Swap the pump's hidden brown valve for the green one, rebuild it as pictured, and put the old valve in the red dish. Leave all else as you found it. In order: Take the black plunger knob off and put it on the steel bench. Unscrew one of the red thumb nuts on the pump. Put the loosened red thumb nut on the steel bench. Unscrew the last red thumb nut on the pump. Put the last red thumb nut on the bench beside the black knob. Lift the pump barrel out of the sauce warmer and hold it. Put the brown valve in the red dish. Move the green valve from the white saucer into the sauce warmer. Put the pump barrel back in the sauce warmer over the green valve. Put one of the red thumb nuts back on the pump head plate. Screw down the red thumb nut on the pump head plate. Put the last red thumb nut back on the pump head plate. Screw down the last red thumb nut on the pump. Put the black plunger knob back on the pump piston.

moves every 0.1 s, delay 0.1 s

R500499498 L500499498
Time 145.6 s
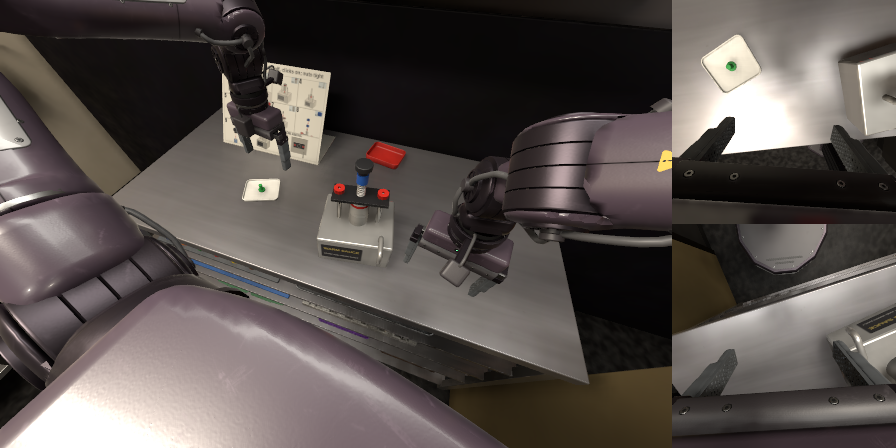C554 R545604297500600500415500553110e573488238 L457597369500600500585500447110e411510311

B500503498
B499511494
B497522488
B496532482
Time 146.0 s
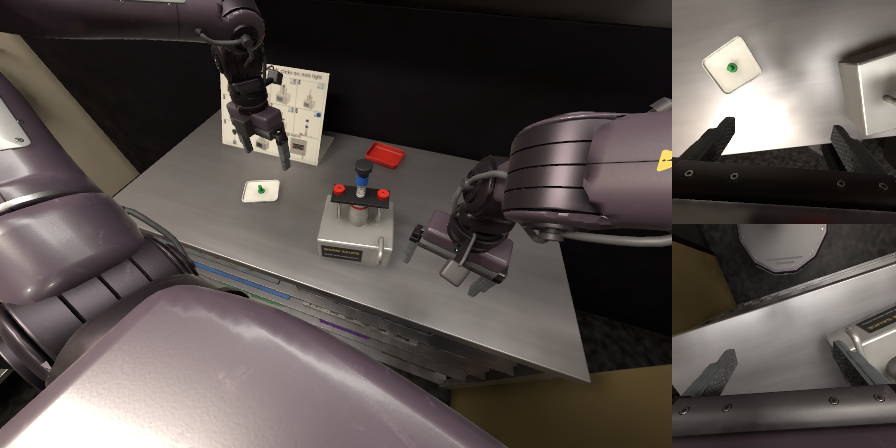C554 R545604297500600500415500553110e573488239 L456596369500600500585500447110e410510311

B495541477
R497500501 B494547474
B494550472
B494550472
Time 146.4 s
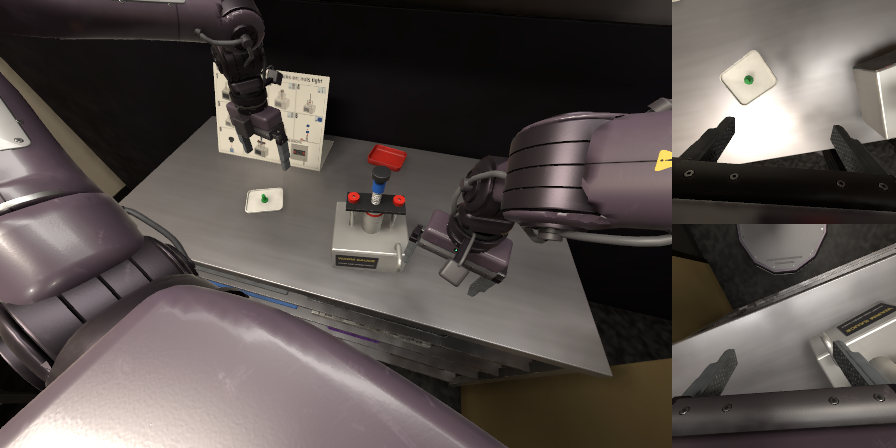C554 R545604297500600500415500553110e575488238 L456597369500600500585500447110e413510309

B495549472
B495545474
B496539478
B496530483
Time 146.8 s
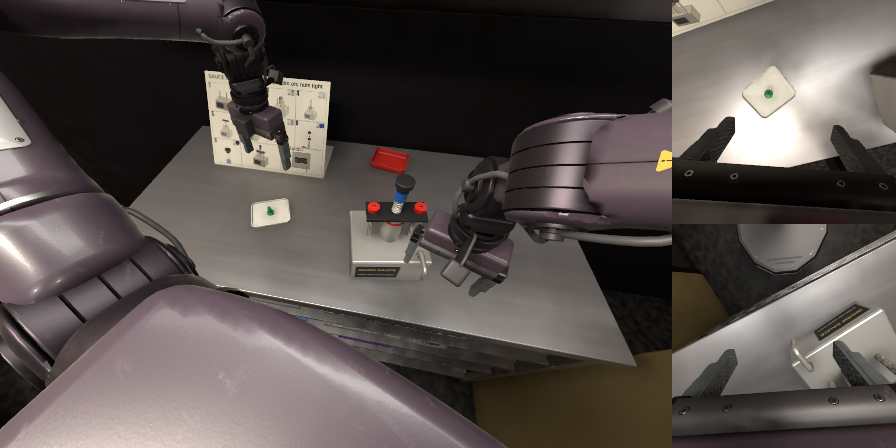C554 R546604297500600500415500553110e576489238 L457597369500600500585500447110e414510309

B497520488
R502499497 B499509494
hold
hold
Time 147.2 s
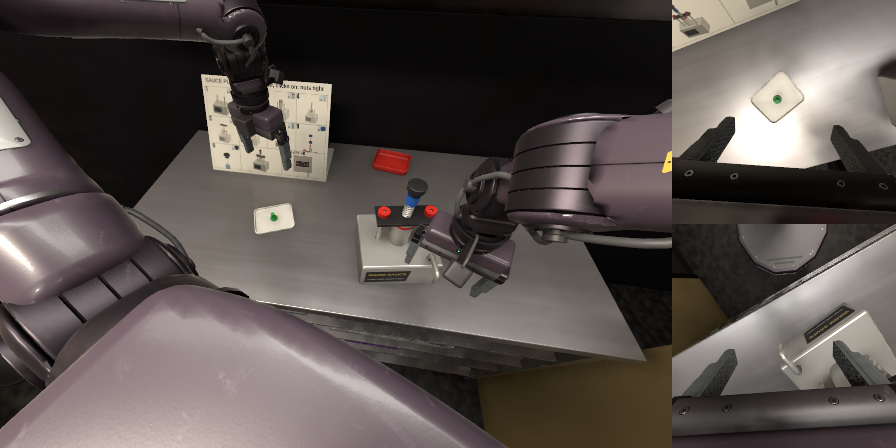C554 R546604296500600500415500553110e575488237 L457597369500600500585500447110e413510311

hold
hold
hold
hold
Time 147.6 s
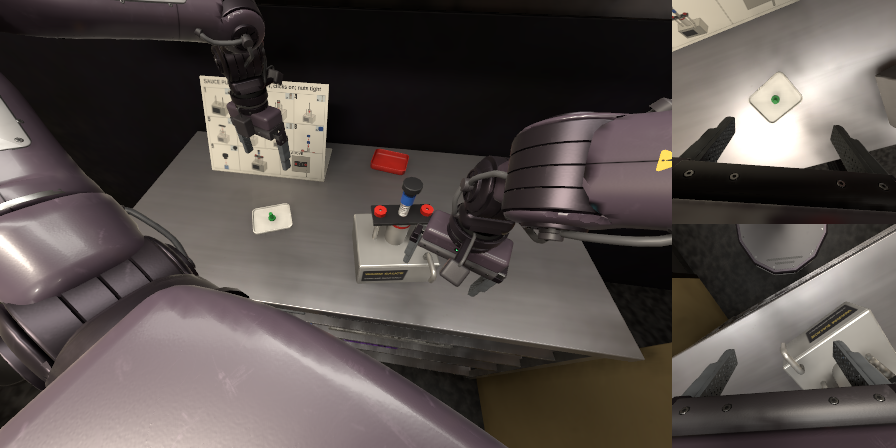C554 R545604297500600500415500553110e573488238 L456597369500600500585500447110e411510311

hold
hold
hold
hold
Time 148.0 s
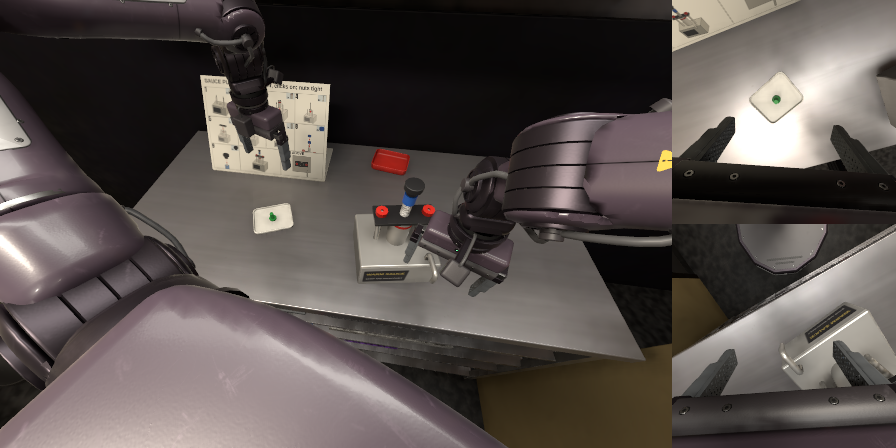C554 R545604297500600500415500553110e573488238 L457597369500600500585500447110e411510311

hold
L498499499500499499500
L498498499501499498500
L497497498502498496500
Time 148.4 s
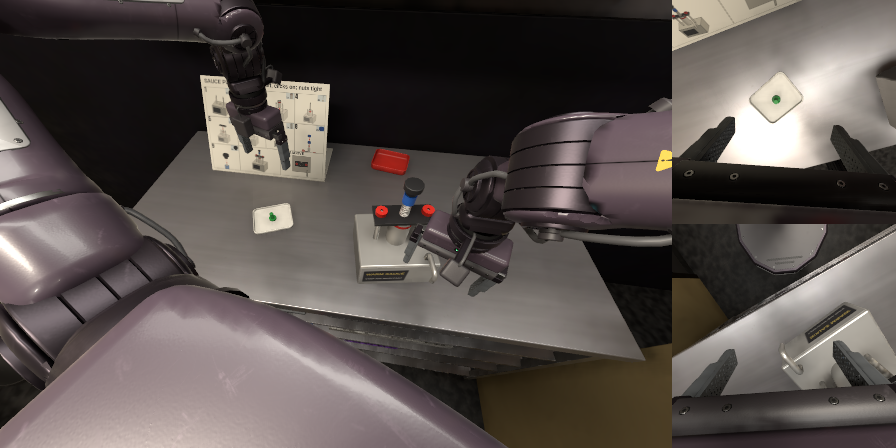C554 R545604297500600500415500553110e573488238 L456596369501600500585499448110e411510311

L497498498502497495500
L497498498502497493500
L498499498502498492500e484512492
L501499498502498491500
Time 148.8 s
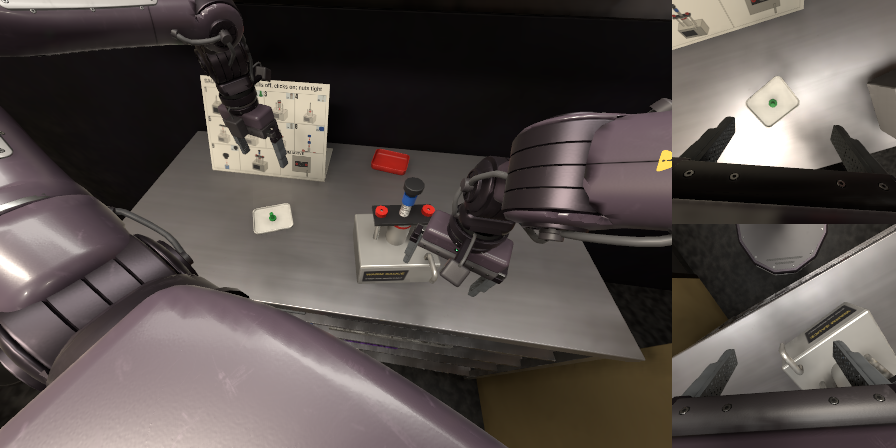C554 R545604297500600500415500553110e573488238 L455596369510599503587493451110e404515308

L505500497502498490500
L510501496502498488500
L516501495502499487500
L522501495502501487500
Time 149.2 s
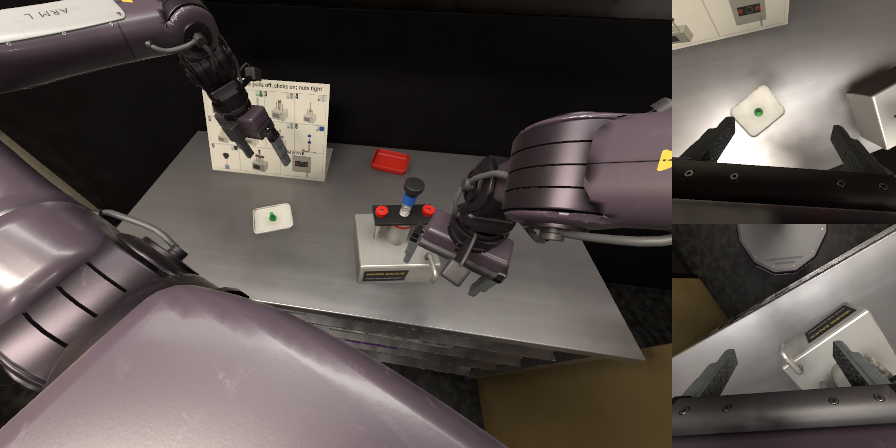C554 R546604297500600500415500553110e573488238 L458596369527596507586479453110e396524304

L528499495502503486500
L535497494502504486500e494534505
L540494492503505486500e498537508
L544491490503506487500e502535511
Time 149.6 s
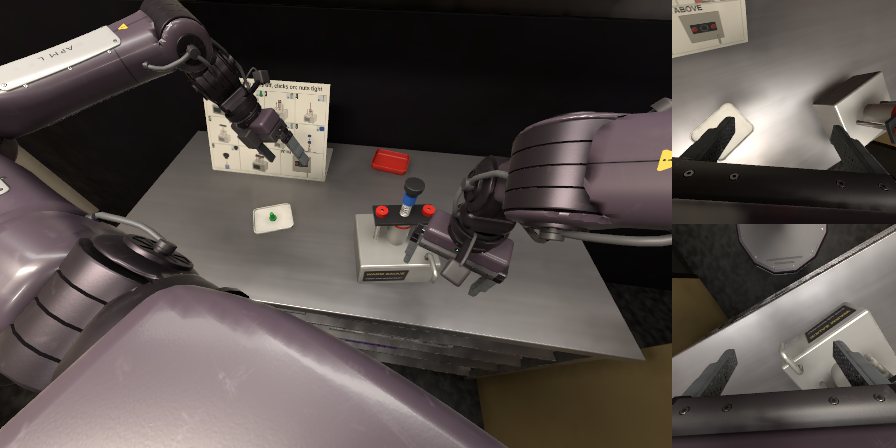C554 R546604297500600500415500553110e573488238 L472596367547588507577463448110e391538304

L547487489504508487500
L548485487504509488500e510530515
L548482486505509489500e513527518
L546480484505509490500e515520518
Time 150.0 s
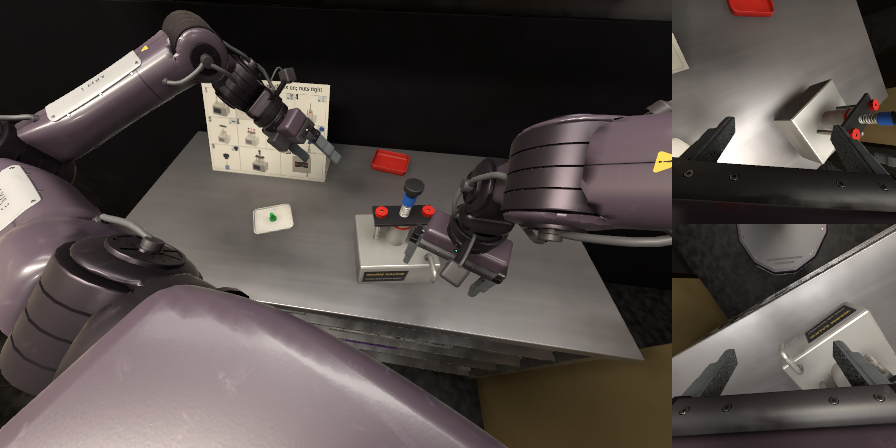C554 R546604297500600500415500553110e573489238 L493591362564577505562453437110e394553309

L543479483505509492500e518517519
L538479482505509493500e518512518
L533481483504508494500e516510514
L528483484504507495500e515506513
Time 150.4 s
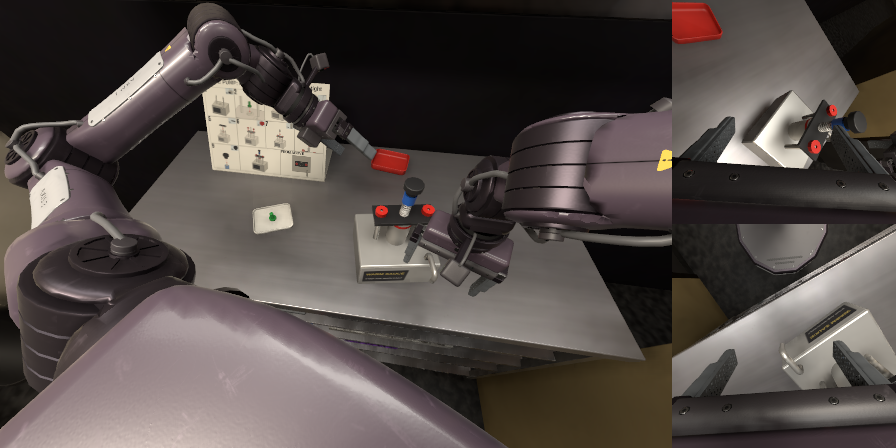C554 R545604297500600500415500553110e573488238 L511582356573569502547452426110e400559317

L523486486504506496500e513504511
L516489489503505497500e510503508
L510492492e508503506
L505496495501501499500e504501503
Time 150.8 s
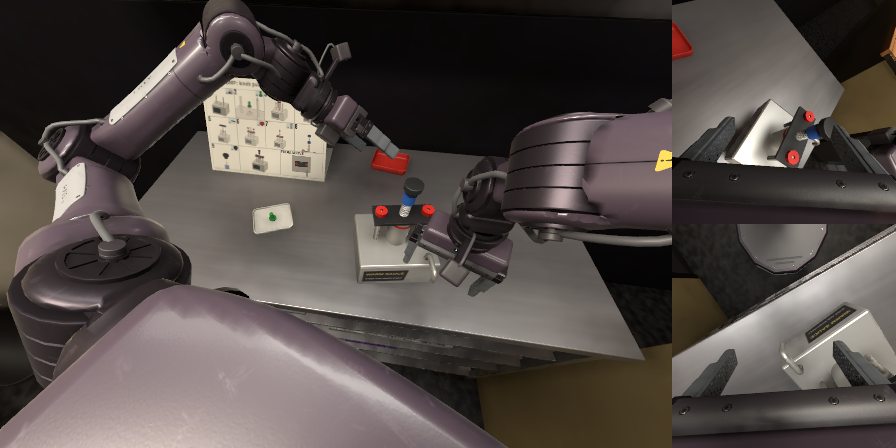C554 R545604297500600500415500553110e573489238 L520576351576565498538454420110e406561322

Le501500501
hold
hold
hold
hold
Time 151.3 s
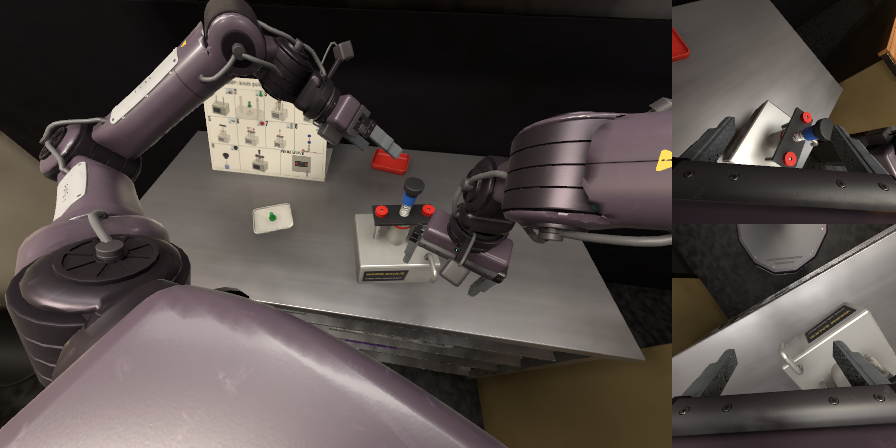C554 R545604297500600500415500553110e573488238 L521576350576564498537454420110e406561322

hold
L500498497
hold
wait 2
R503501499499505507460 L504498495506506503460
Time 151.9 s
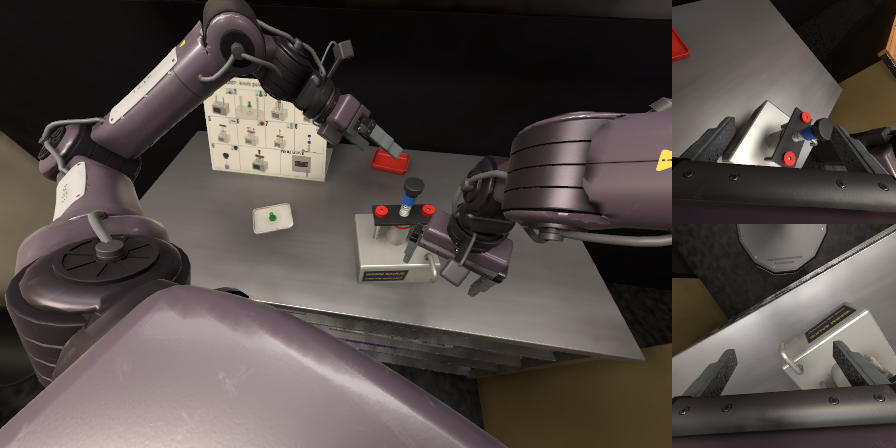C554 R545604297500600500415500553110e573488238 L521576350576564498537454420110e406561322

R506503501498511516460 L506498493512511506460e518498514
R512505503495518526460 L510499491516515508460e518490514
R516505503492524535460 L510499490517517509500e519486514
R517504504488525540471 L509498490517518509460e519484513
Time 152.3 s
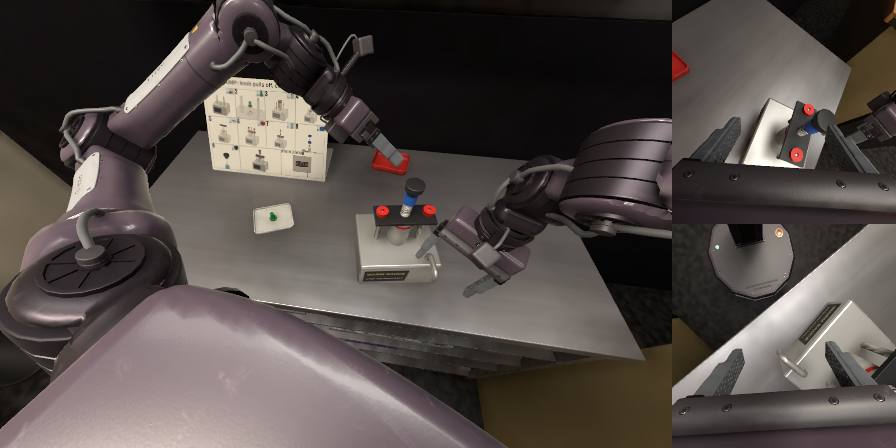C554 R549605298470595497432480570086e588495236 L524575347570571498524473407090e412559326

R518503505484522542500 L508498490517518509471e519481512
R518501505481518542500 L506498491516518509500e520479510
R519500505480515541500 L505498492514519509500e519477510
R519500505479512538500 L505498492513519508500e520476507
